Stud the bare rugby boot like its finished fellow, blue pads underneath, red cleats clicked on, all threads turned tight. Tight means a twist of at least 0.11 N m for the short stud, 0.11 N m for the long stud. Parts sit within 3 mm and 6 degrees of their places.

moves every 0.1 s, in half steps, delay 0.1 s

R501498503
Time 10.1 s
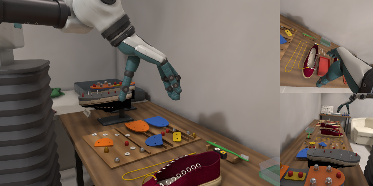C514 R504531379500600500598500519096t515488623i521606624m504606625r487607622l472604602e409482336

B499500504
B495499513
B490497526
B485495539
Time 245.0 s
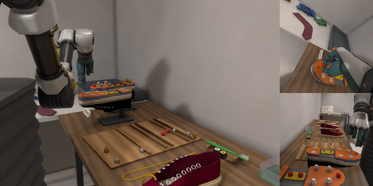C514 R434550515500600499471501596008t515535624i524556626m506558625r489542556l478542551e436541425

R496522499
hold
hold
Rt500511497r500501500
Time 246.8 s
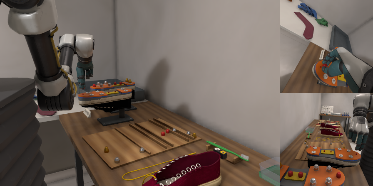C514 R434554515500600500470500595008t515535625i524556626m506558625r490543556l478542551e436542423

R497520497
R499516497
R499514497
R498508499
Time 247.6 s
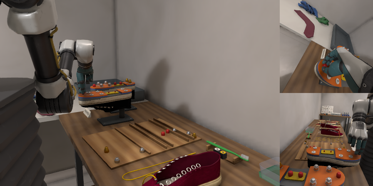C514 R434560515500600500470500595008t515535625i524556626m506558625r490543556l478542551e436543420

hold
Rt500509497i499496498m500495498
Rt500503499i500499499m500498499
R498496499t500499500i500501500m500501500
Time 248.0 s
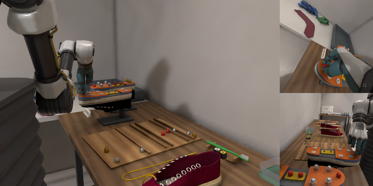C514 R434560515500600500470500595008t515534625i524556625m506558625r490543556l478542551e436543420

Rt500497500i500503500m500503500
Rt500495500i500505500m500505500
Rt500495500i500508500m500506500r500499502l501498503
Rt500497500i500506500m500504500r500498506l501497504
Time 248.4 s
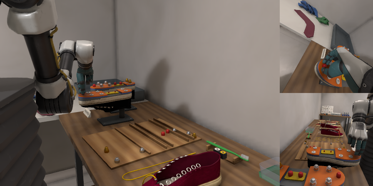C514 R434560515500600500470500595018t515529625i524561625m506563625r490542556l478542551e436543420

Rt500500499i500503500m500501500r500499504l500499504
R499494497t500501500r500499503l501498504
R499488497t500501500r500500502
R501480498l501499503
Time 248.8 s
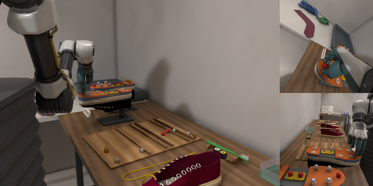C514 R434560515500600500470500595021t515529624i524564625m506564625r490541562l479539557e436543421

R499476502r500500502
R497476508r500500502
R496482518r500500502l500500502
R494490523r500500502
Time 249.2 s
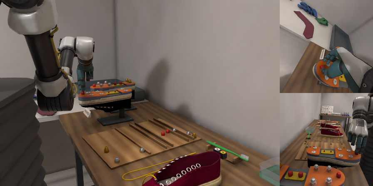C514 R434556516500600500470500595020t515529625i524564625m506564625r490541564l479539558e436542422

R495496519
R497498509
R499500502
R498504499
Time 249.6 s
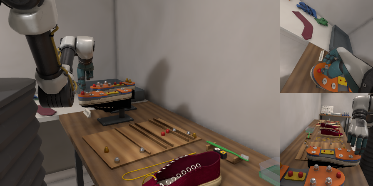C514 R433556520500600500470500595020t515529625i524564625m506564625r490541565l478539560e436540426

R498512499
R497518497
R499526497
R499534497
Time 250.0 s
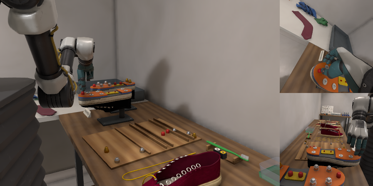C514 R433557520500600501470499595020t515530624i524564625m506564625r490541565l478539560e436540425

R499538497498500499500
hold
R498538499
R498536499
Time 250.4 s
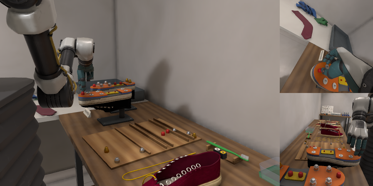C514 R433557520500600501471499596020t515530624i524564625m506564625r490541565l478539560e436540426

R498522499
R496508499
R497496497
R498486495t500499501
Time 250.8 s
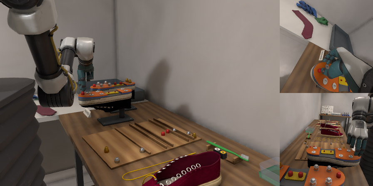C514 R433557520500600499470501595020t515529624i524564625m506564625r490541565l478539560e436540426

R500484483
R499490472
R500502470
R499512478t500501499
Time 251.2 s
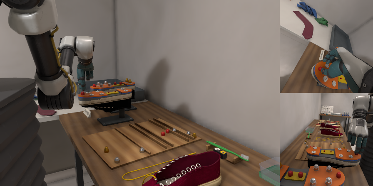C514 R434556516500600500470500595021t515529625i524564625m506564625r490541565l478539560e436542423

R500518489
R499520496
R498514499
R498508499
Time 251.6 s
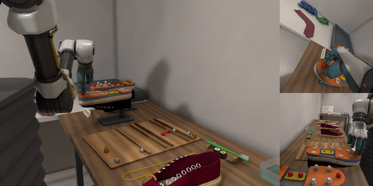C514 R434560515500600500470500595020t515530624i524564625m506564625r490541565l478539560e436543420

hold
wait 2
Rt500504500i500496500m500495500
hold
Ri500496500m500495500
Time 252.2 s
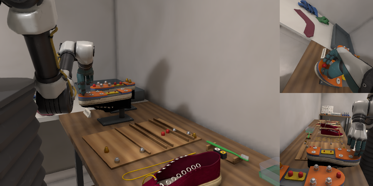C514 R434561515500600500470500595019t515530624i524564625m506563625r490541565l478539560e436543420

Rt500499500i500495500m500495500
Rm500495500
Ri500495500m500495500
Rt500501500i500499500m500499499
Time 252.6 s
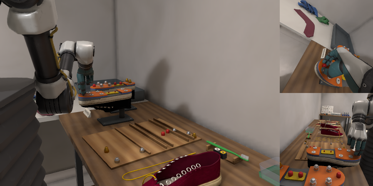C514 R434561515500600500470500595012t515531624i524558626m506557626r490541565l478539560e436543420

Rt500507499i499497499m500497498l500501499
Rt501513497i498495498m500495497r500500497l501500497
Rt501515495i498493497m500493496
Rr500500497l501501497
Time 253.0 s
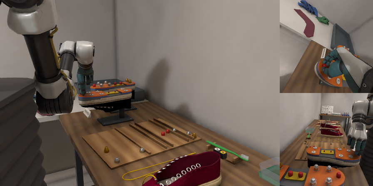C514 R434561515500600500470500595009t515533624i523557625m506556625r490541564l479539558e436543420

Rt501514496i499491497m499491497r500500497l501501497
hold
Ri499492497m499492497r500500497l500500498
hold
R499494497t501514495r500501497l500500498
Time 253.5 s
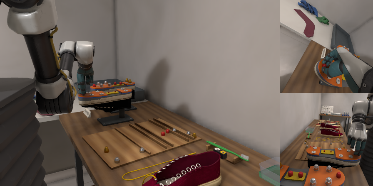C514 R434561515500600500470500595007t515533624i524556625m506555625r490541559l479540554e436543420

R499492497
R499490497
Rt501516495i498491497m500492496r500501498l500501499
Rt501518493m500491495l500501499
Rt501520493i497489496m500490495
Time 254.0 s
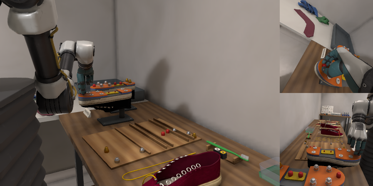C514 R434561515500600500470500595007t516534624i525556625m506555625r490542557l478541552e436543420

Rr499501499l500501499
hold
Rt501515495i498492497m499492496r500501500
Rt500505499i499497499m499497499r501500500
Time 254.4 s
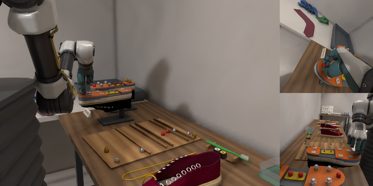C514 R434561515500600500470500596007t516534624i524557626m507556626r490543556l478542551e436543420

Rt500499500i500501500m500501500l500499501
Rt500497500i500503500m500503500r500499500
Rt500495500i500505500m500505500
Rt500493500i500509500m500511499r500498504l500500502
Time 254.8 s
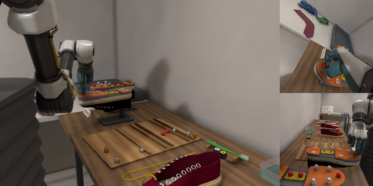C514 R434560515500600500470500595013t515531624i524559626m506559626r490542556l478541552e436543421

Rt500497500i500507500m500508499r500499504l501499505
Rr500499507
Ri499501500l500500503
R497498497m500499500r500499504l500500502
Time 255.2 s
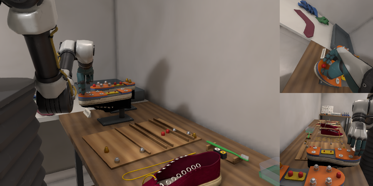C514 R434560515500600500470500595024t515527624i524566626m506567625r490541562l478540556e436543421

Rl500500502
R497492497r500500502l501499503
R498486499
R498480499
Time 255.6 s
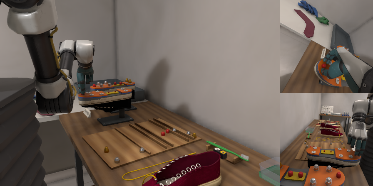C514 R434560515500600500470500595023t515528624i523566626m506566625r490540565l479539559e436543421

R499476497
R499464497
R503456497
R519458490500498500500
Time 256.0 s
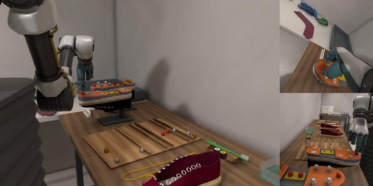C514 R434553515500600500470500595023t515528624i523566626m506566625r490540566l479539560e436542423

R538468482
R567486473500496500500
R587504466499496502500
R597520461499496502500
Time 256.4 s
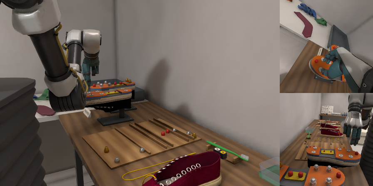C514 R444550511500600500468500595023t515528624i523566626m506566625r490540566l479539560e445542422

R599526461500496500500
R597530461498494499500
R597532461
R597532461497496501500
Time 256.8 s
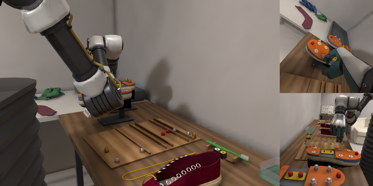C514 R467557503500600499465501594023t515528624i523566626m506566625r490540566l479539560e480538407

R597534461
R597534463498496499500
R597534463
R598536463
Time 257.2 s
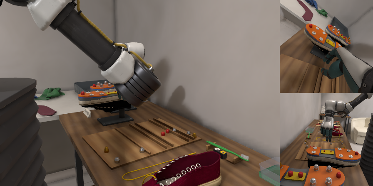C514 R487565495500600498463502593023t515528624i523566626m506566625r490540566l479539560e502523395

R597536461
R595538460
R593538461
R591542461
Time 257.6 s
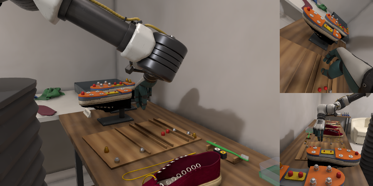C514 R505572488500600498463502593023t515528624i523566626m506566625r490540566l479539560e512510389

R589546460503500499500
R574554465503502499500
R556560474503502499500
R530558483
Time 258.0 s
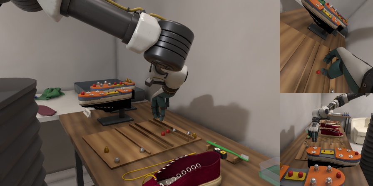C514 R523584480500600499463500593023t515528624i523566626m506566625r490540566l479539560e514506387

R508544495
R498524499
hold
hold
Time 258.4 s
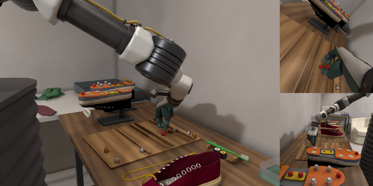C514 R525591480500600500463500593023t515528624i523566626m506566625r490540566l479539560e511513388

R496496499
hold
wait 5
R497506501
R497516501
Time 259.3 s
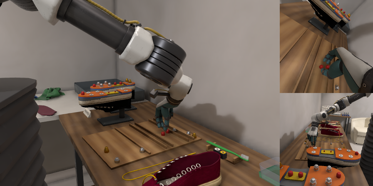C514 R525591480500600500463500593023t515528624i523566626m506566625r490540566l479539560e511513388

R496522501
R497520501
R496516499
R498512499
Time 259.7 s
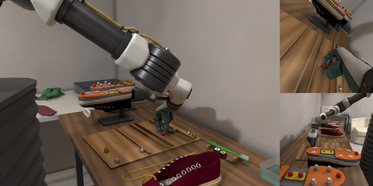C514 R525596480500600500463500593023t515528624i523566626m506566625r490540566l479539560e507518390

R498506499
R498502499
hold
hold
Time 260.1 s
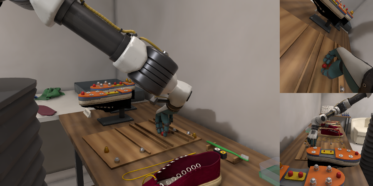C514 R525598480500600500463500593023t515528624i523566626m506566625r490540566l479539560e507519390

hold
hold
hold
R496496501
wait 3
Rt500505500i500495500m500496500
hold
Ri500494500m500495500
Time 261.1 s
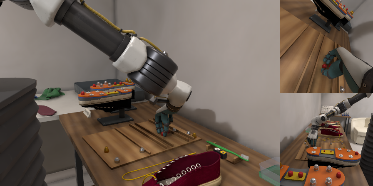C514 R524597480500600500463500593019t516530624i523564626m506564625r490540566l479539560e506519390

Rt499504500i500494500m500495500
Rt499504500i500494500m500495500
Rt500504500i500494500m500495500
Rt500501499i500498499m500499499
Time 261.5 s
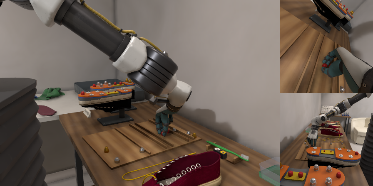C514 R524597480500600500463500593011t515533625i524558626m507559625r490540566l479539560e506519390

Rt501506498i500497499m500498499l500500499
Rt501511496i499496498m499496498r500500497l500500497
Rt501513496i499495498m499495498l501500497
hold
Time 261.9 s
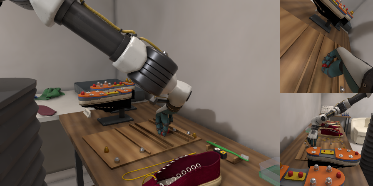C514 R524597480500600500463500593009t515534624i524557626m506559625r490540565l479539559e506519390

Ri499494498m500494497r500500497l501501497
R498494499t501507498i499496499m500496498
R498492499r500500497
R498486499r499500497l500500498
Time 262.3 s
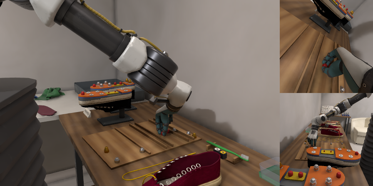C514 R524597480500600500463500593008t515534624i524556626m506559625r491540561l479540555e507519390

R498482499l500500498
R497470501
R495458502r500501498l500501498
R483442513500498500500
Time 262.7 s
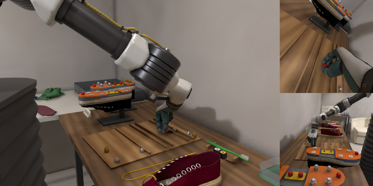C514 R524593480500600500463500593008t515534624i524557626m506559625r490540558l479540553e510515389

R460428528500496500500
R439424544499494502500t500508498r500502499
R426428556499494502500
R420434562
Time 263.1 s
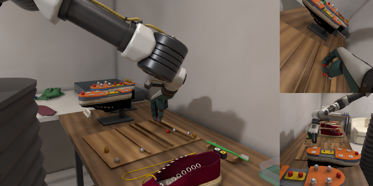C514 R516580487500600499461500592009t515534624i524557626m506559625r490542557l479541551e511512391

R415436565500496500500
R415440563500496500500
R415440563500496500500
R413440564502496501500
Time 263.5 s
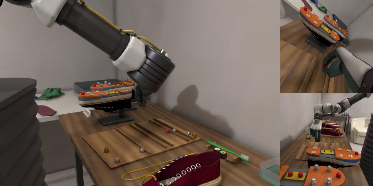C514 R500568500499600499458500591009t515534624i524556626m506559625r490542556l479541551e501522401

R413442564
R411444563501496498500
R411444563
R411446563
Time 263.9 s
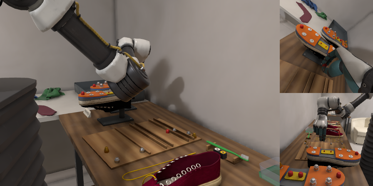C514 R482557513500600500456500590009t515534624i524556626m506559625r490542556l479541551e484530418

R414452560502498501500
R424468551
R440488542501498498500
R461512526
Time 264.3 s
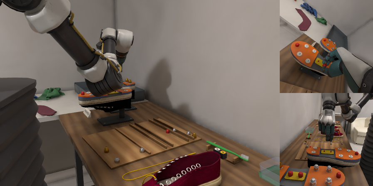C514 R466549525499600500455499589008t515534624i524556626m506559625r490542556l479541551e466530432

R481530510
R494530500
R499516497
hold
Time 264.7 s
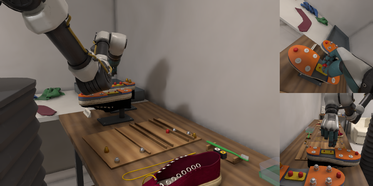C514 R462554528500600500455500589008t515534624i524556626m506559625r490542556l479541551e463531433

hold
hold
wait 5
R499506496
R498514495
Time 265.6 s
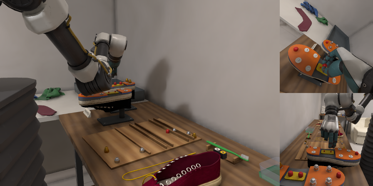C514 R462555528500600500455500589008t515534624i524556626m506559625r490542556l479541551e463531433

R498520495
R497516497
R499512497
R499508497
